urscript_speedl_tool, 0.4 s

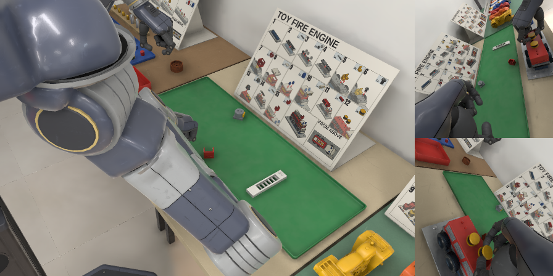R -73 647 656, 3 100 0, 41 -1 91, 10, tips 18 29 107, 18 62 108, 6 45 63, -10 42 56, -22 42 51. L -138 557 953, 0 100 0, -90 0 44, 19, tips 16 -23 106, 17 -71 108, 6 -43 74, -10 -40 66, -21 -39 60. Base. Camera 748, 1 68 73, 100 -1 0

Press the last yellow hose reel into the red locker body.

speedl(in_tool([0.002, 0.002, 0.015, -0.03, -0.11, 0.00]), a=5) # right
rq_move(255) # right
set_thumb([0.000, 0.000, 0.000]) # right
set_index([0.000, 0.000, 0.000]) # right
set_middle([0.000, 0.000, 0.000]) # right
set_ring([0.000, 0.000, 0.000]) # right
set_little([0.000, 0.000, 0.000]) # right
speedl(in_tool([0.000, 0.001, 0.000, 0.00, 0.00, 0.00]), a=5) # left
rq_move(205) # left
set_thumb([0.000, 0.000, 0.000]) # left
set_index([0.000, 0.000, 0.000]) # left
set_middle([0.000, 0.000, 0.000]) # left
set_ring([0.000, 0.000, 0.000]) # left
set_little([0.000, 0.000, 0.000]) # left
set_base([0.000, 0.000, 0.000])
